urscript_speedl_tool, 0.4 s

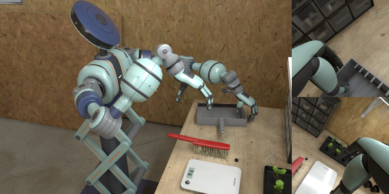R 129 567 904, 0 100 0, 94 0 -35, 96, tips 15 -12 123, 21 106 124, 4 106 125, -13 107 122. L 437 877 1219, -4 100 -6, -87 -1 49, 28, tips 16 -25 124, 21 -68 126, 4 -68 125, -12 -69 122. Camera 1808, -4 51 86, 100 8 0

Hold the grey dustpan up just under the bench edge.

speedl(in_tool([0.000, 0.000, 0.000, 0.00, 0.00, 0.00]), a=5) # right
rq_move(0) # right
set_thumb([0.000, 0.000, 0.000]) # right
set_index([0.000, 0.000, 0.000]) # right
set_middle([0.000, 0.000, 0.000]) # right
set_ring([0.000, 0.000, 0.000]) # right
speedl(in_tool([0.008, 0.002, -0.137, 0.00, 0.00, 0.00]), a=5) # left
rq_move(178) # left
set_thumb([0.000, 0.000, 0.000]) # left
set_index([0.000, 0.000, 0.000]) # left
set_middle([0.000, 0.000, 0.000]) # left
set_ring([0.000, 0.000, 0.000]) # left
